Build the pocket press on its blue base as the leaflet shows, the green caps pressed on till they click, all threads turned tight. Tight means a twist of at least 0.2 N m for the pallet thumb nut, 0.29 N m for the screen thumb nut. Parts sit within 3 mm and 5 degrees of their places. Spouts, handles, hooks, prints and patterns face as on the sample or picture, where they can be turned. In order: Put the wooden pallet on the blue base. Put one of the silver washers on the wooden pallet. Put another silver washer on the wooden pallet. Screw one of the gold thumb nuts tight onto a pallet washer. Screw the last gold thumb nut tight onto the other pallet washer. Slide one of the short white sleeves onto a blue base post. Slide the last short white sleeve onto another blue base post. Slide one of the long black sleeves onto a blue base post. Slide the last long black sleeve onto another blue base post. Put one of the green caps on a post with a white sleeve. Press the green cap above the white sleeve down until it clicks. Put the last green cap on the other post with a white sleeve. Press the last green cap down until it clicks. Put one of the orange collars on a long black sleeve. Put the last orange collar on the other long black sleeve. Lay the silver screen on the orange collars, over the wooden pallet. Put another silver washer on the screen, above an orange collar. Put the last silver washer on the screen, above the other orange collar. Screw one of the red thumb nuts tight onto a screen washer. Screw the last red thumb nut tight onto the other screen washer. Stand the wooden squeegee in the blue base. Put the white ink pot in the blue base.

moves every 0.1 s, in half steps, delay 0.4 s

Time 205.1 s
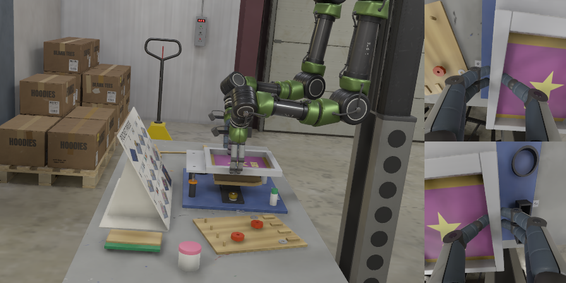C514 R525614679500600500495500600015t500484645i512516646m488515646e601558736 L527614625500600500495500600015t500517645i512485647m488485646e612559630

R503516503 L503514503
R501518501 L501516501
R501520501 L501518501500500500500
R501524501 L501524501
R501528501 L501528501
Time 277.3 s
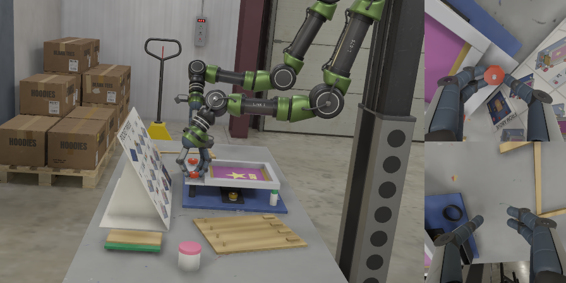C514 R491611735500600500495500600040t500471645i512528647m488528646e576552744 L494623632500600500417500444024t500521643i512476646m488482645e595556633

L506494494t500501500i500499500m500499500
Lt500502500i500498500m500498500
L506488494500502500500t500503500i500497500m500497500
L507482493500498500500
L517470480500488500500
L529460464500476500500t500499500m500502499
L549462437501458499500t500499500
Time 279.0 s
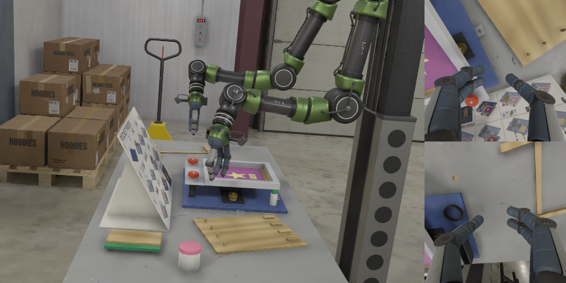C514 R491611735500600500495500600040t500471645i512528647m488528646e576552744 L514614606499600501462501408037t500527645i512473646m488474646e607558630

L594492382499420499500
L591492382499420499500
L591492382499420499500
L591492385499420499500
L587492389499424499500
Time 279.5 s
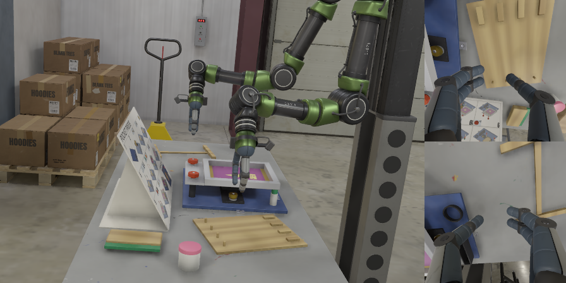C514 R491611735500600500495500600040t500471645i512528647m488528646e576552744 L531613583499600501516501401038t500528645i512473646m488473647e610559629

L574494408499436499500
L556494429499450499500
L536496457
L519496480499484499500
L510498493
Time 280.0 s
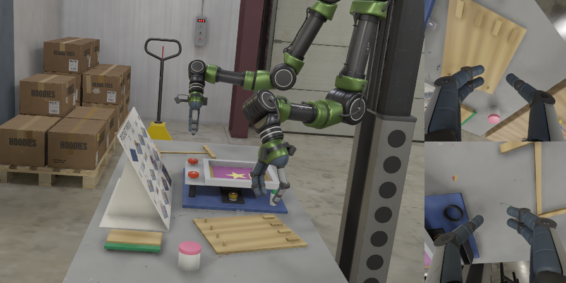C514 R491611735500600500495500600040t500471645i512528647m488528646e576552744 L548612560499600500564501423038t500528645i512473646m488473647e607558625

hold
hold
hold
hold
hold
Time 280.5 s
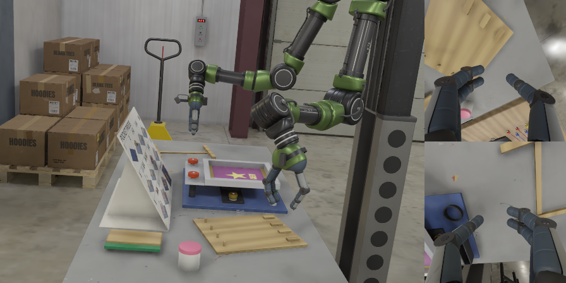C514 R491611735500600500495500600040t500471645i512528647m488528646e576552744 L555611551500600500580500439038t500528645i512473646m488473647e605558620

L500498503
hold
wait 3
B501503499
B505511494
B512523488
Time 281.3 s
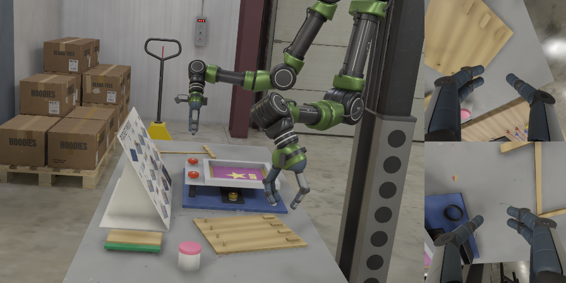C514 R491611735500600500495500600040t500471645i512528647m488528646e576552744 L555611551500600499580500440038t500528645i512473646m488473647e605558620

B518536482
L496506490 B523546478
B527553475
B529557472
B530557471
B529555472
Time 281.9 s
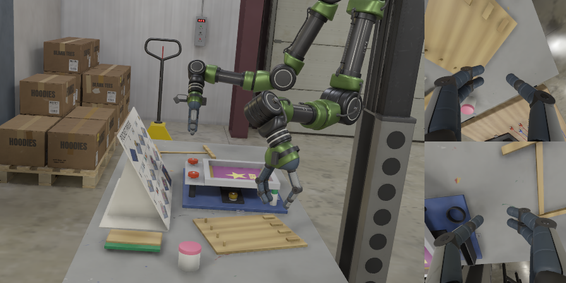C514 R489611732500600500498500600040t500471645i512528647m488528646e574552738 L548610546500600499578499437038t500528645i512473646m488473647e599558613

B526550475
B521543479
B516532484
B511521489
hold
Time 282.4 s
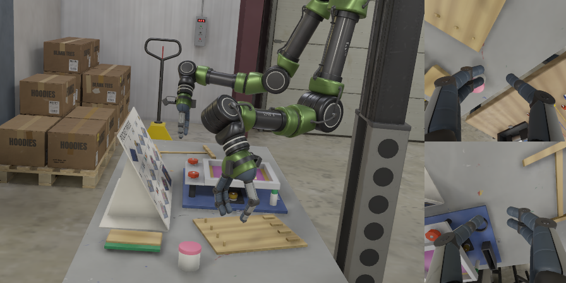C514 R479611715500600501508499600040t500471645i512528647m488528646e565552714 L519611524500600500571500430038t500528645i512473646m488473647e578558587

hold
hold
hold
hold
hold
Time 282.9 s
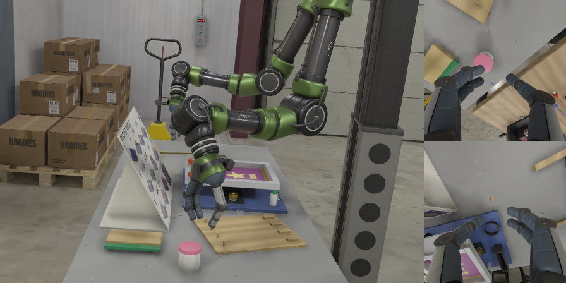C514 R474611708500600501513499599040t500471645i512528647m488528646e560552702 L504611515500600500567500426038t500528645i512473646m488473647e566558575

hold
hold
hold
hold
hold
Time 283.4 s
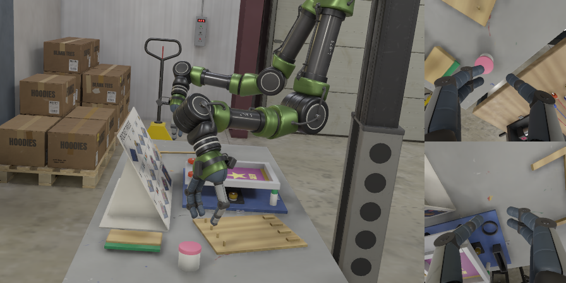C514 R474611709500600500513500599040t500471645i512528647m488528646e560552703 L505611516500600499567500426038t500528645i512473646m488473647e566558575

hold
hold
hold
L487504493497492503500t500509500i500492500m500491500
L470508488496482504500t500517500i500483500m500483500
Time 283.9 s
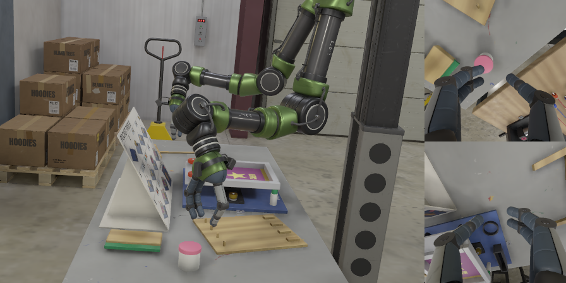C514 R474611709500600500513500599040t500471645i512528647m488528646e560552702 L505611516500600499568500426038t500528645i512473646m488473647e566558575

L437518479493466510500t500524500i500476500m500476500
L410526470493450513500t500527500i500473500m500473500
L392532469495436514500t500525500i500475500m500475500
L386534471497426514500
L395534483500420514500
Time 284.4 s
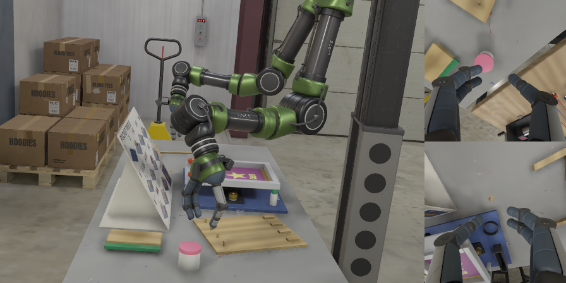C514 R474611708500600500513500599040t500471645i512528647m488528646e560552702 L503612515499600499570500428052t500535646i512466647m488466647e565557575

L408532495503416511500
L427528510504414510500
L438524521507414510500
L453522532509414508500
L460522539510414507500
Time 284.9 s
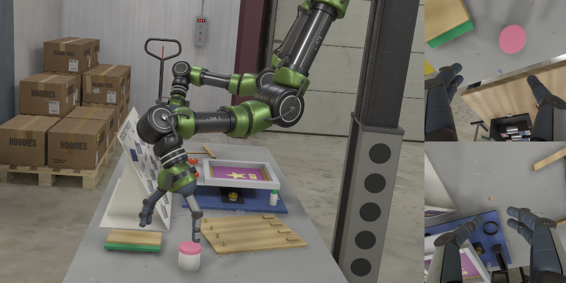C514 R474611708500600500513500599040t500471645i512528647m488528646e560552702 L483618510492600494592505462116t500567646i512435647m488435647e545550564

L470522546511414505500
L476520551511412503500
L484520557511412503500
L489518561513414501500
L492518564511414500500
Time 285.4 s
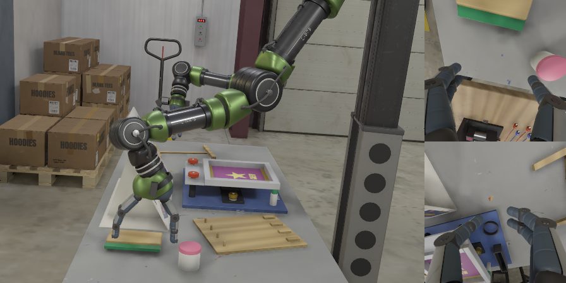C514 R474611708500600500513500599040t500471645i512528647m488528646e560552702 L470624513490599493598511519117t500568646i512434647m488434647e530540555

L494516567511414500500
L497518569510414498500
L500518569511414497500
L502516571510416496500
L502516568508418494500
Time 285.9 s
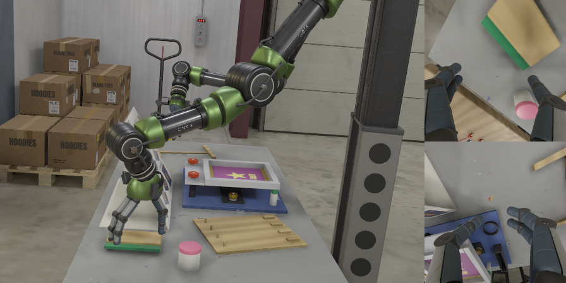C514 R474611708500600500513500599040t500471645i512528647m488528646e560552702 L466628524492600495571509570117t500568646i512434647m488434647e528538554

L503512558507432493500
L502510544506448494500
L502504527504468496500
hold
hold
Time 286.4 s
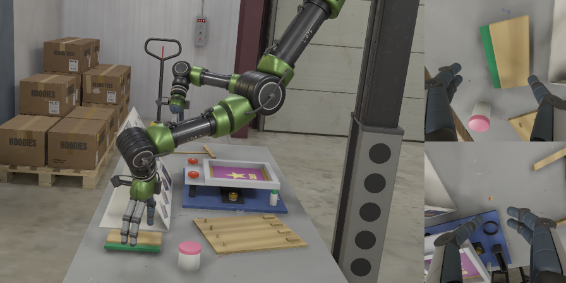C514 R474611708500600500513500599040t500471645i512528647m488528646e560552702 L465632537497600498522503598117t500568646i512434647m488434647e535544560

hold
hold
hold
L504510501t500495500i500504500m500504500
L504522501
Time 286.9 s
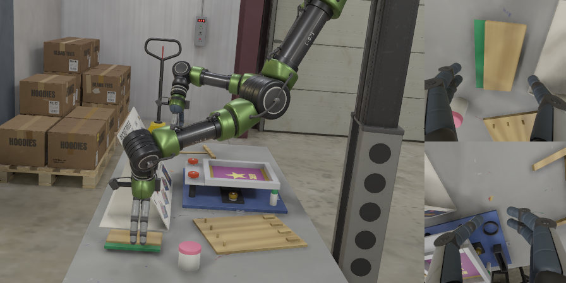C514 R474611708500600500513500599040t500471645i512528647m488528646e560552702 L465633543500600500498500600117t500568646i512434647m488434647e538547562

L504532501i500504500
L504532501t500496500i500504500m500503500
L504528501t500496500i500504500m500504500
L504524501t500496500i500504500
L503520503t500496500i500504500m500504500
L501514501499500501500t500496500i500504500m500504500
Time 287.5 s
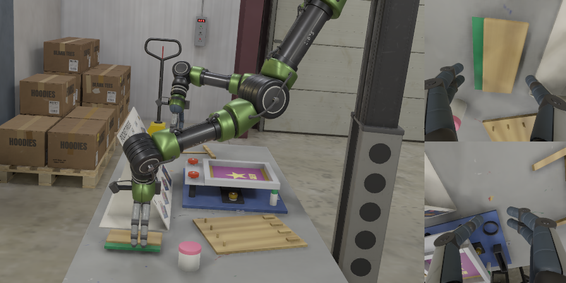C514 R474611708500600500513500599040t500471645i512528647m488528646e560552702 L466636543500600500498500600108t500563646i512438647m488438647e537546562

L501508501t500496500i500504500
Lt500496500i500504500m500504500
Lt500496500i500504500m500504500
Lt500496500i500504500
Lt500496500i500504500m500504500
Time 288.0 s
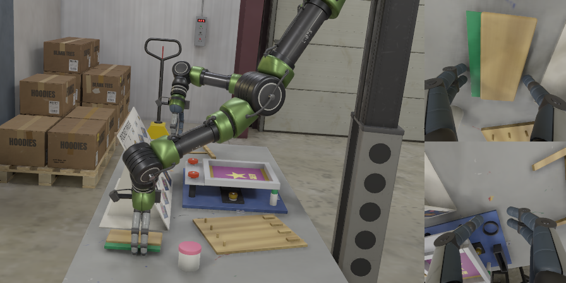C514 R474611708500600500513500599040t500471645i512528647m488528646e560552702 L466641543500600500498500600097t500557646i512444647m488443647e534544560

Lt500496500i500504500m500504500
Lt500495500i500504500m500504500
Lt500501500i500499500m500504500
Lt500496500i500503500m500502500
Lt500487500i500510500m500509500
R504498498t500495500i500505500m500505500 Lt500477498i500517499m500515499
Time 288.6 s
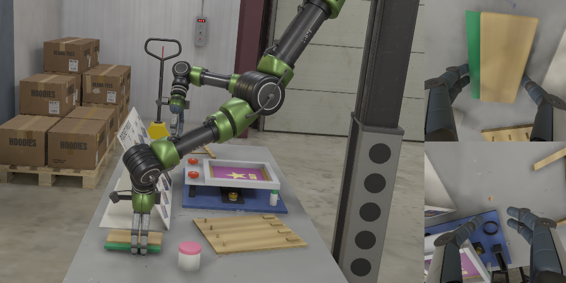C514 R474611708500600500513500599040t500471645i512528647m488528646e560552702 L466642543500600500498500600084t500550646i512450647m488450647e534544560

R507496487493500502500t500493500i500507500m500507500 L501492501t500476497i500518499m500518499
R509492470483498503500 L501484501t500476497i500520499m500520499
R517486442469498506500 L501466501t500476497
R524480417455498510500 L504450501
R533472399444498513500 L506428503501498501500
R539466390435498516500 L509412505
R544460387430500519500 L507400507501496501500
R547458387427502519500 L509394508501494499500
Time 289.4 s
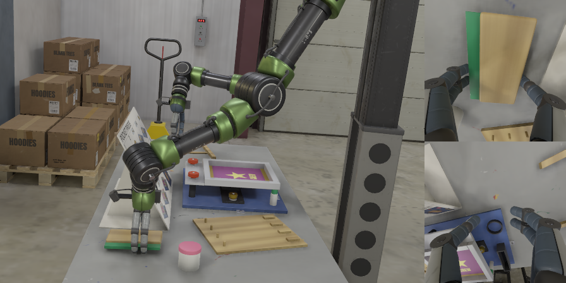C514 R475610704499600494513506599053t500464645i512534647m488534646e561553702 L466641543500600500498500600080t500548645i512451647m488451647e535545561

R550456387427504516500 L507392510501494499500
R553456390427506513500 L509390511501492499500
R554454391429508507500 L510390513503492500500
R554456400434508503500 L515390517503488500500
R548460418446506498500 L522390524504482501500
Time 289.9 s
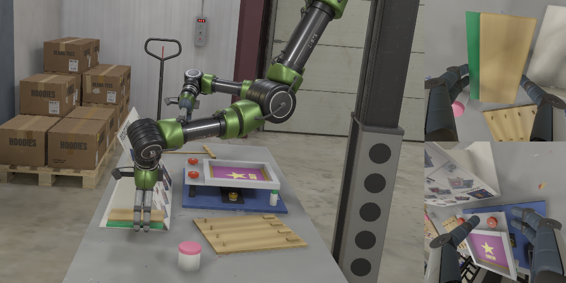C514 R481604682489588454509547588054t500464645i512535647m488535646e572556699 L466625544500600500496500600080t500548645i512451647m488451647e543550565

R537470441459504497500 L529390530506476503500
R525480465474504498500 L535390539507472501500
L539392546509468503500
R507496496 L548406560511460503500
R504498501497500500500 L557426574513454504500
